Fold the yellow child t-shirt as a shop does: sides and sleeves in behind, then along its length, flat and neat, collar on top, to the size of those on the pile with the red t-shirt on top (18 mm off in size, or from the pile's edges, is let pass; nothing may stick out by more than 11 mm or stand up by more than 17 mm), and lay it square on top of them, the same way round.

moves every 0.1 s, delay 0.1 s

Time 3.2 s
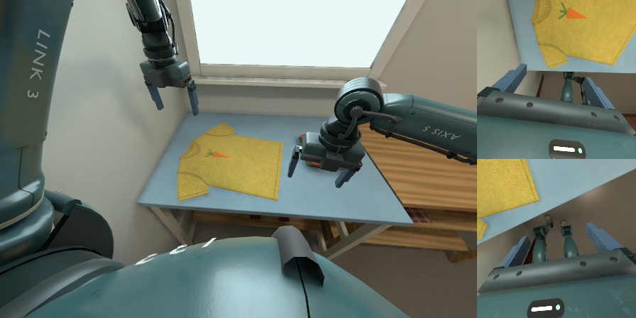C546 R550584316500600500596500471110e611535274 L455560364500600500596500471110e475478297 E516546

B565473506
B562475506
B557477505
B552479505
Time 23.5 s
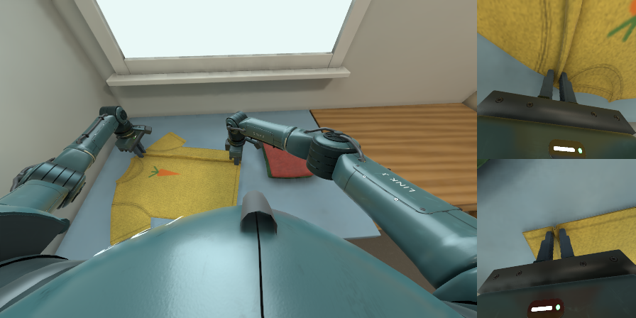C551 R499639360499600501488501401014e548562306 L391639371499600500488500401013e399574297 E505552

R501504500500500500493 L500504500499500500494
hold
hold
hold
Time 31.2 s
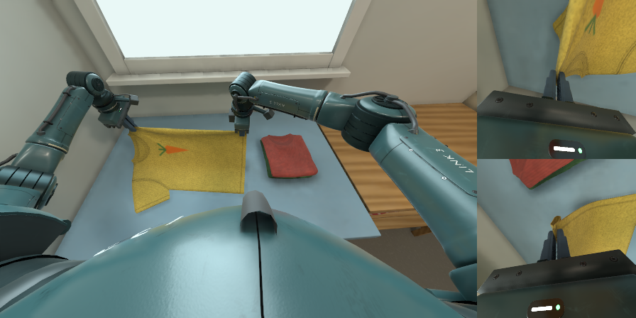C551 R505607370502597524493524403005e562545310 L396607378503597524493524403005e390569292 E505552

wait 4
R501496502502500500500 L501496502502500501500
R502491504503500500500 L502491504503500500500
R503486506504500500500 L502486505504499500500
R503484507504500499500 L502484506505499500500
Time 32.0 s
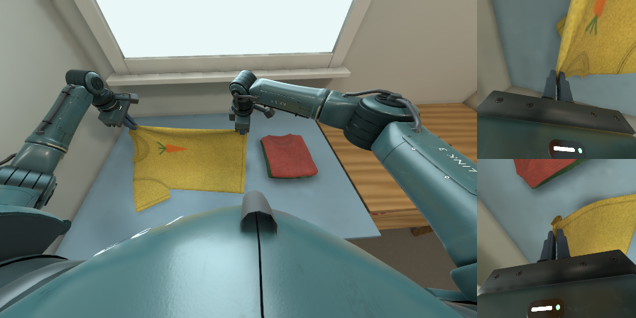C551 R505604371502596526493526404005e563545310 L396605379502596527493527404005e390569291 E505552

R503481508505500499500 L502482507505499500500
R503479509506500500500 L503479507506500500500
R504476511507499500500 L504476508507500500500
R504475512508499500500 L504474509507499500500
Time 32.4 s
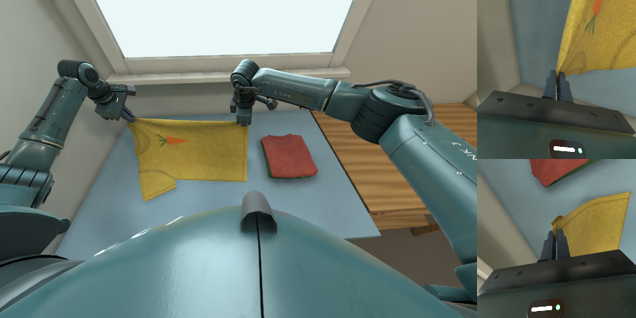C551 R507596375502594534493534406005e564541311 L397597382502594534494534406005e389568292 E505552

R504473512508499500500 L504473510508499500500
R505472513508500499500 L505472511508499500500
R506470514509500499500 L505470511509500500500
R506469514509499500500 L506469511509500499500
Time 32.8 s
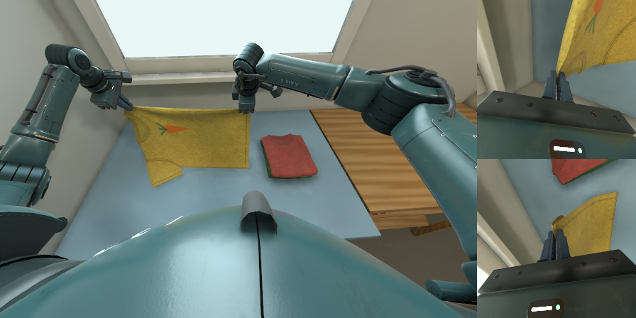C551 R509585380503590544495544411005e567536311 L399585386502590544495544411005e389566293 E505552

R506468514509499500500 L506468510509499499500
R505468514509499500500 L506468510509499500500
R505468514509499499500 L506469510509499500500
R506469514509499499500 L505469511509499500500
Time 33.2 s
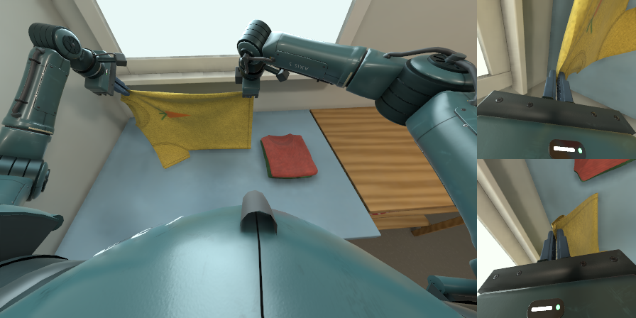C551 R511573385502584554496554416005e569530310 L401574390502584554496554416005e389564295 E505552

R506470513509499500500 L505470510509499500500
R506470514509499500500 L506470510509499500500
R505472513509499500500 L506471508508499500500
R505474512508500500500 L505473508508499500500
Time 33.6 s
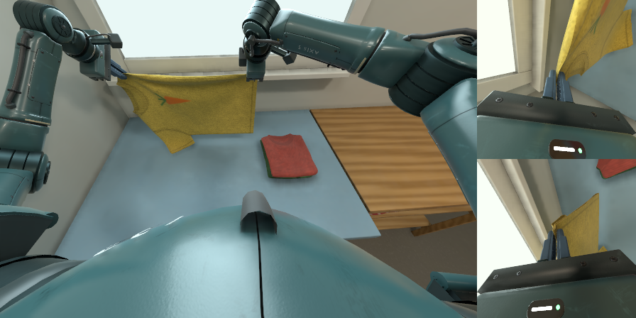C551 R513559391502575566498566425005e571525310 L404560395501575566498566425005e390561298 E505552

R505475510507500500500 L504475508508499500500
R505477510507499500500 L504478507507499500500
R504480509506499500500 L504480506506499500500
R504483507505499500500 L504483505505500500500
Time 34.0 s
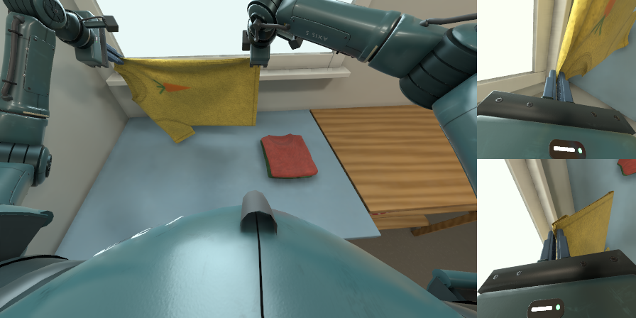C551 R516549396502568573499573432005e572521309 L406550398500568573499573432005e392559300 E505552

R502485506504500500500 L503485504504500500500
R502488505504500500500 L502488503503500500500
R501493503 L501493502502499500500
hold
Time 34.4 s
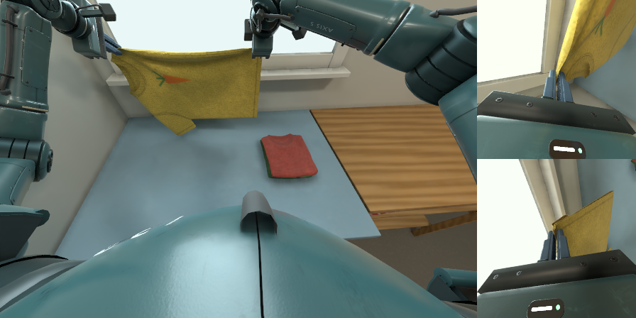C551 R517543398501564577499577436005e572519308 L407544399500564576499576436005e393557301 E505552

hold
hold
hold
hold
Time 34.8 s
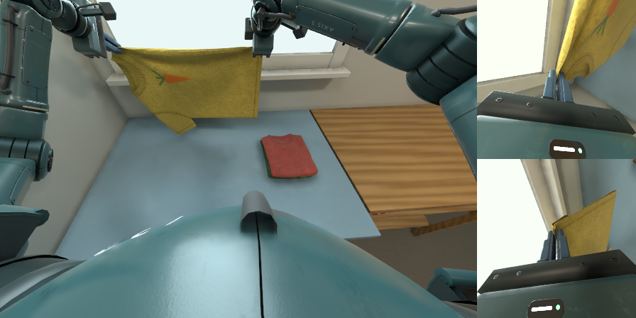C551 R517543398501564577499577436005e572519308 L407544399500564577500577436005e393557302 E505552

hold
hold
hold
hold
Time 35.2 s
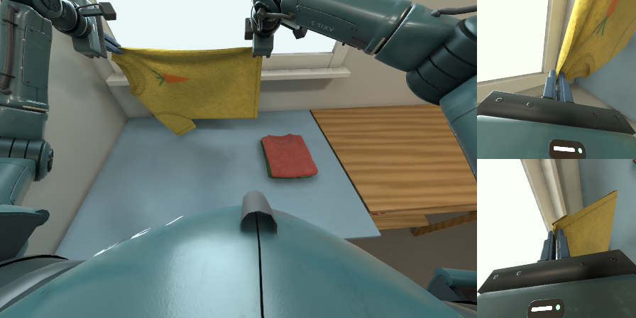C551 R517543398501564577499577436005e572519308 L407544399500564577500577436005e393557302 E505552

hold
hold
hold
hold
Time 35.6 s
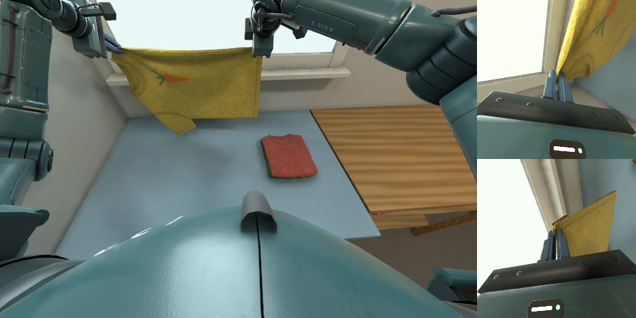C551 R517543398501564577499577436005e572519308 L407544399500564577500577436005e393557302 E505552

hold
R500502495 L500502496
R500505491499500500500 L500505491500501500500
R500507487 L499507487499501500500
R500509485 L498508485
R500510483499500500500 L499510482
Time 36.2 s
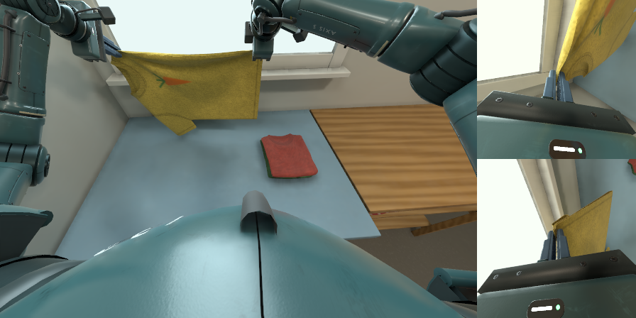C551 R516545395501565576499576435005e574519308 L407545396501564577499577436005e391559299 E505552

R500512481 L499512480499500500500
R500513479499500500500 L499513479
R500515478498499500500 L499515478498500500500e490510482
R501517477 L499517477e490511480
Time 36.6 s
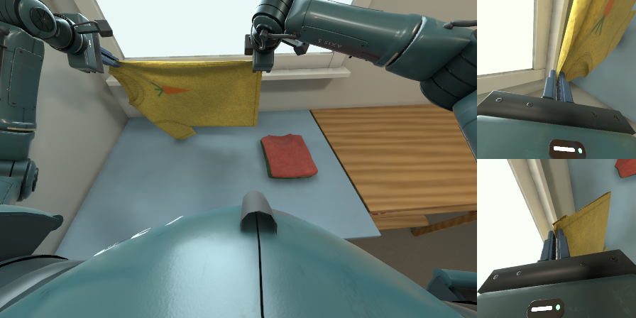C551 R516550387501565576499576435005e579521307 L406550388500565576499576435005e386562292 E505552

R501519476498500500500 L499518475498500500500
R501520474498501500500 L499520474498501500500
R501520474498500500500 L500520474497501500500
R501522473498500500500 L500522473
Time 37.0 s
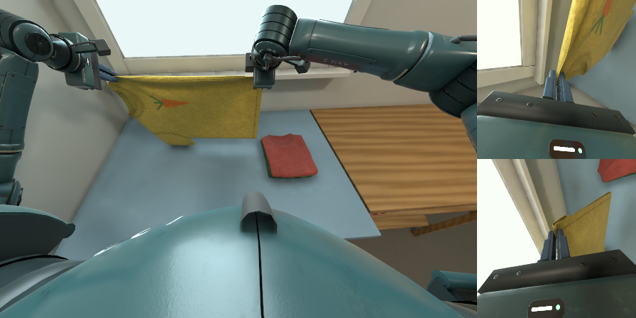C551 R516557377501567574499574433005e584524305 L406557378501567574499574433005e381566283 E505552

R501523473498500500500 L501522473498500500500
R501523473498500500500 L501524473498500500500e494510472
R501524474498500500500 L501524474497500500500
R502524474498500499500 L501525474
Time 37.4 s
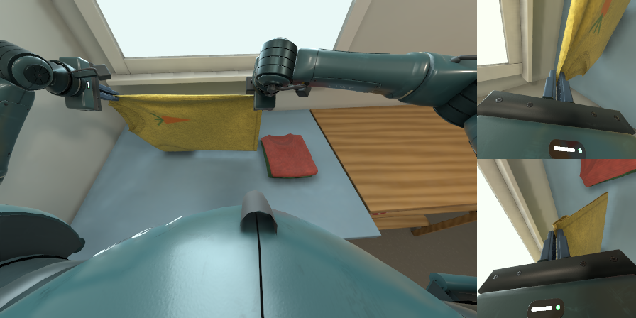C551 R516566366500569572499572431005e588527304 L406566367501569572499572431005e377569271 E505552

R502524475497500499500 L501524475498500500500
R501524476 L501524476498500500500
R501523478498501500500 L502523478498500500500
R502522479498501500500 L502522479498500500500
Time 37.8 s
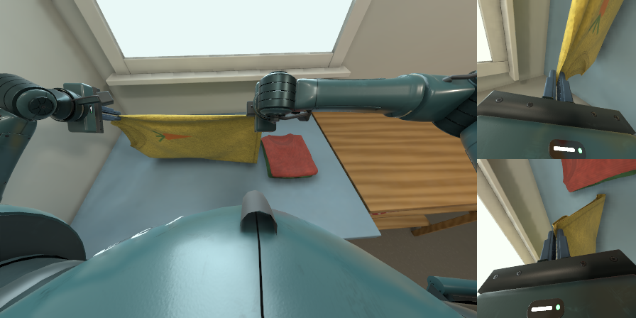C551 R517576355500571570500570429005e590532304 L406576356501571570499570429005e376574259 E505552

R502521481498500500500 L502522481498500500500
R502520483498500500500 L502520483498500500500
R502519484 L502519484498500500500
R501517486499500500500 L502517486
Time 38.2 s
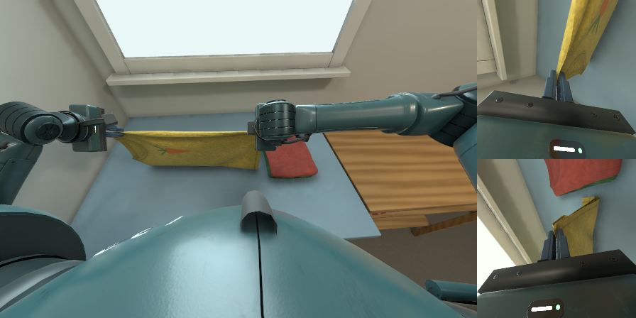C551 R517585347501573568499568427005e591536303 L406585348501573569499569427005e379579250 E505552

R501515488499500500500 L502516488499500500500
R501512490 L501513490499500500500
R501510492499500500500 L501510492
R501506495 L501506495499500500500
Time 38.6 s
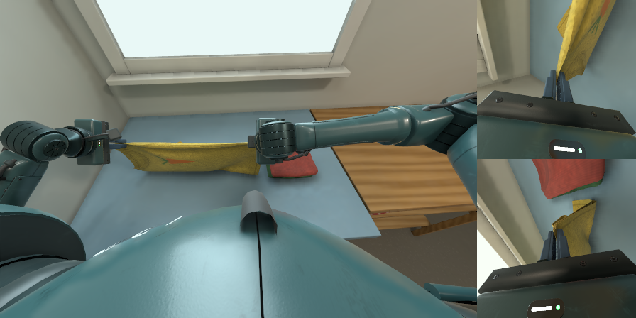C551 R517592342500574567499567426005e591540303 L407592343501574567499567426005e381582243 E505552

hold
hold
hold
hold
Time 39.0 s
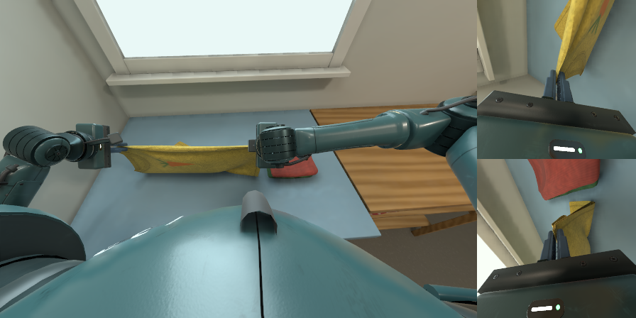C551 R518593341500575567499567425005e591541302 L407593342501574567499567426005e381583241 E505552

hold
hold
hold
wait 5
R499496503 L500496503
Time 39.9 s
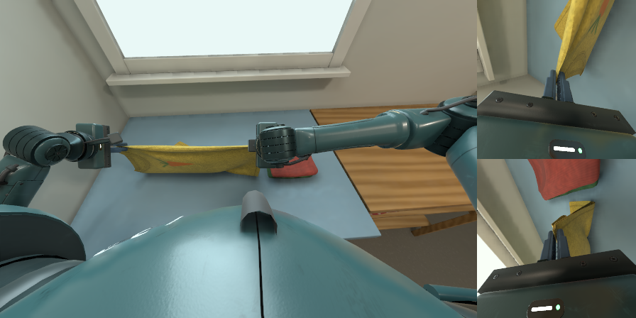C551 R518593341500575567499567425005e591541302 L407593342501574567499567426005e381583241 E505552

R499491507501500500500 L499491507501500500500e500499509
R499487511 L499488511
R499486513501500500500 L499486512501500500500
R499483515501500500500 L499483515501499500500
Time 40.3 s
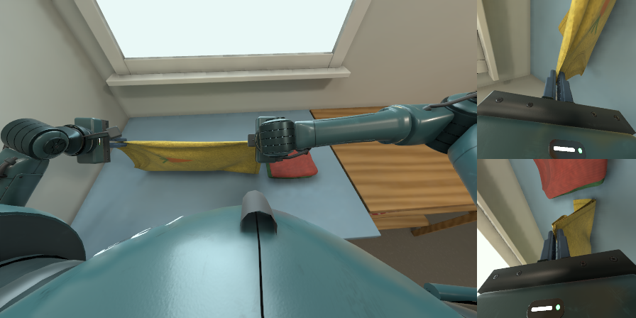C551 R517591343500574567499567426005e591540303 L407591344501574567499567426005e381582245 E505552

R499482517502500500500 L498481517502499500500
R499480520 L498480520502500500500
R498479521502500500500 L498480522502500500500
R498479524502500500500 L498479524502500500500
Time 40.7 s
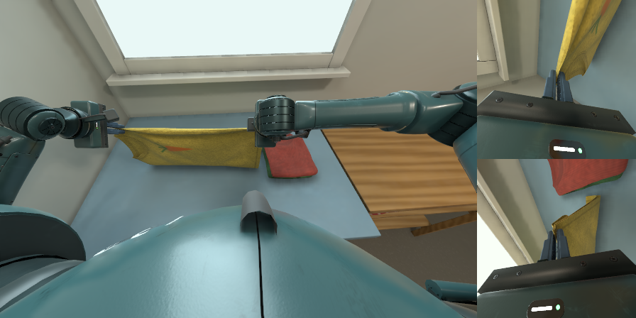C551 R517583350500573569499569427005e590536303 L407583351501572569499569428005e378578253 E505552

R499479525502500500500 L498479525502500500500
R499481526502500500500 L498481525502500500500e500491526
R498481526502500500500 L498481526
R497483526502500500500 L498483526502500500500
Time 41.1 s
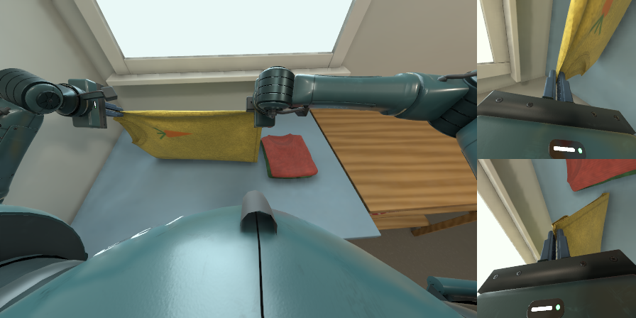C551 R516574362501571571499571429005e589532304 L406574363501571571499571429005e377572264 E505552

R498484526 L497484526
R499486525502500500500 L498486525502500500500
R499487524 L498487523
R499490521 L499489521
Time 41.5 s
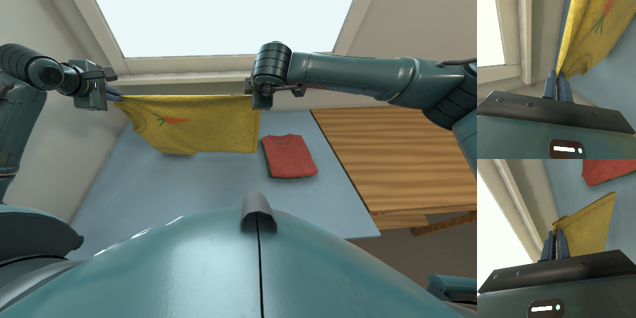C551 R516568371501569572499572431005e585529305 L406568372501569572499572431005e379569275 E505552

R498491519501500500500 L498491519501499500500
R499493515 L498493516
R499495512 L499495512501500500500
R499497507 L500497506
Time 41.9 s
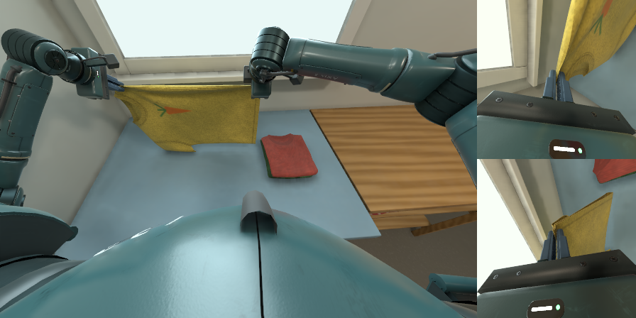C551 R516564380501569573499573431005e582528307 L405564381501569573500573431005e382568282 E505552

L500499502501500500500
hold
hold
hold
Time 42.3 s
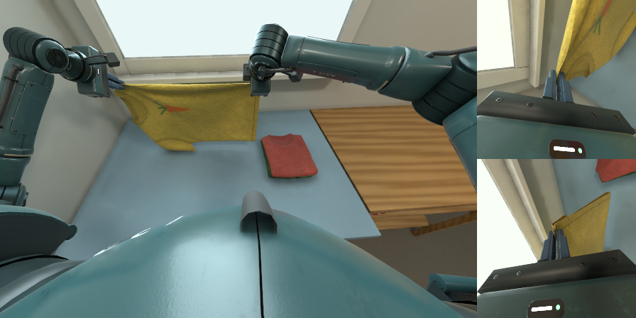C551 R515563381501568573500573432005e581527307 L405564382501568573500573432005e383568283 E505552

hold
hold
hold
hold
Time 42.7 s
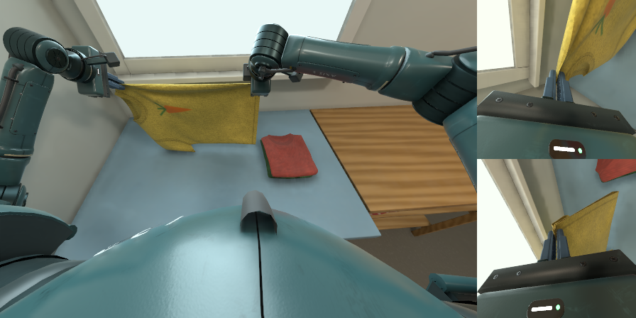C551 R515563381501568573500573432005e581528307 L405564382501568573500573432005e383568283 E505552

hold
hold
hold
hold
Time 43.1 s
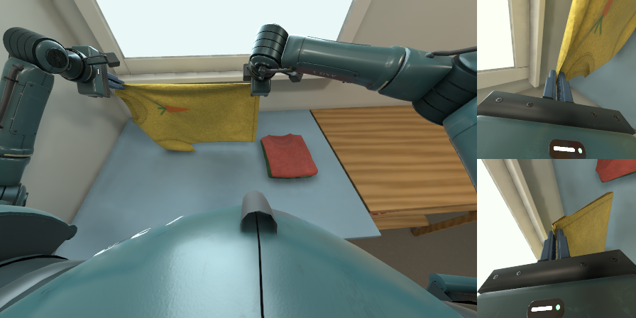C551 R515563381501568573500573432005e581528307 L405564382501568573500573432005e383568283 E505552

hold
hold
hold
hold
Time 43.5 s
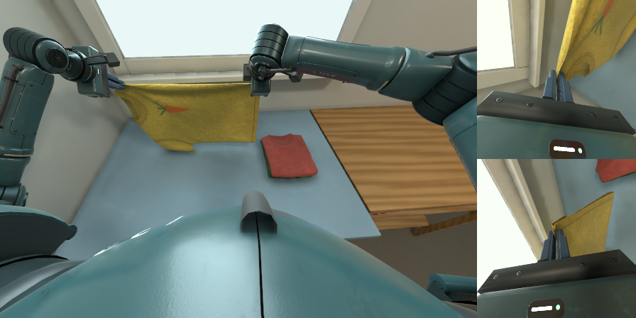C551 R515563381501568573500573432005e581528307 L405564382501568573500573432005e383568283 E505552

hold
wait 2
R500504504500499500500 L499502499500499500500
R500507508 L499505498500498500500
R500511510500498500500 L499508498500498500500
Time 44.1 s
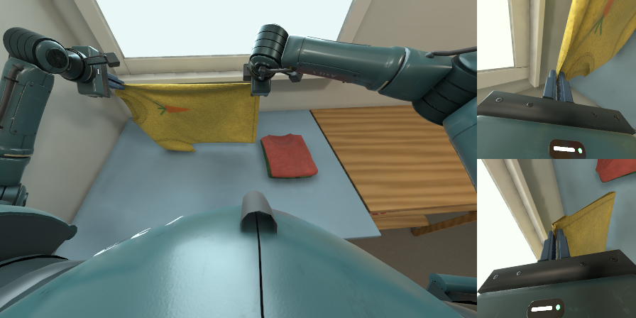C551 R515564382500568573500573432005e581528307 L405564382500568573500573432005e383568283 E505552

R499512510500497500500 L500510497499498500500
R499513509500496500500 L500510495499497500500
R499513508500496500500 L500511494499496500500
R499512506499496500500 L499511493500496500500
